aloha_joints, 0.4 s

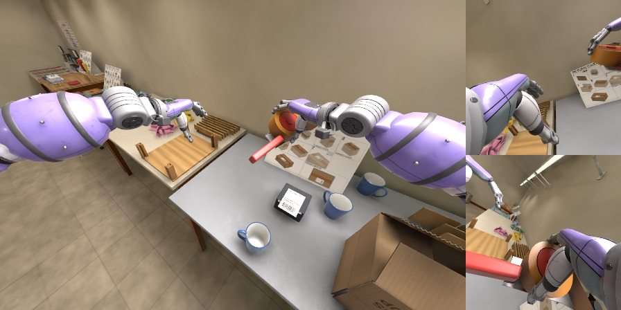R joints 75 49 -62 102 57 -37 21, 577 -101 1163, 41 29 -86, 71 50 50, 96, tips 14 -11 123, 22 108 122, 4 108 125, -12 105 121. L joints 85 66 -77 113 52 -37 49, 538 192 1162, 35 -27 -89, -88 23 -42, 90, tips 15 5 124, 21 -100 125, 4 -99 125, -13 -100 121. Torso joints 533. Base. Head 7 41. Camera 96 11 1436, 75 10 -66, 13 -99 0
[1.491, 1.160, -1.336, 1.967, 0.910, -0.648, 0.847, 0.94, 0.015, 0.005, 0.124, 0.021, -0.100, 0.125, 0.004, -0.099, 0.125, -0.013, -0.100, 0.121, 1.301, 0.858, -1.078, 1.782, 0.994, -0.644, 0.359, 1.00, 0.014, -0.011, 0.123, 0.022, 0.108, 0.122, 0.004, 0.108, 0.125, -0.012, 0.105, 0.121, 0.533, 0.000, 0.000, 0.000, 0.131, 0.720]

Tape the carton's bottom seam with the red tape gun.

[1.490, 1.163, -1.335, 1.974, 0.905, -0.651, 0.853, 0.94, 0.015, 0.006, 0.124, 0.021, -0.100, 0.125, 0.004, -0.099, 0.125, -0.013, -0.099, 0.121, 1.302, 0.862, -1.077, 1.790, 0.994, -0.648, 0.363, 0.92, 0.010, 0.007, 0.125, 0.021, 0.087, 0.127, 0.005, 0.091, 0.126, -0.011, 0.096, 0.123, 0.533, -0.002, 0.000, -0.019, 0.131, 0.720]
